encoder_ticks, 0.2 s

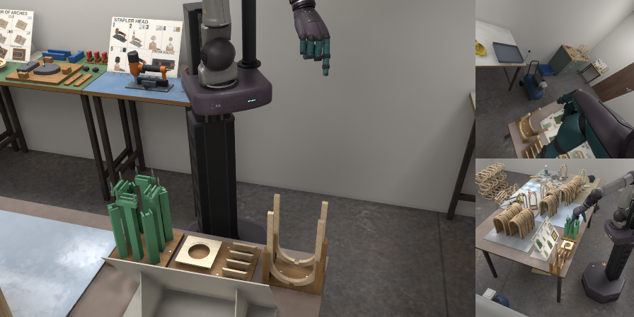R joints -11 1 10 94 -16 51 28, 504 143 620, 0 0 -100, 100 0 0, 72, tips 15 -12 123, 15 106 124, 6 44 74, -10 40 66, -22 39 59. Torso joints 811. Base. Camera 1538 -387 1086, -80 24 -55, 30 95 -2
1921,2057,2162,3118,1861,2631,2362,72,15,-12,123,15,106,124,6,44,74,-10,40,66,-22,39,59,811,0,0,2048

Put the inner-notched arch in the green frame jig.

1922,2060,2160,3133,1851,2618,2378,66,15,-6,125,15,100,126,6,44,74,-10,40,66,-22,39,59,811,0,0,2048
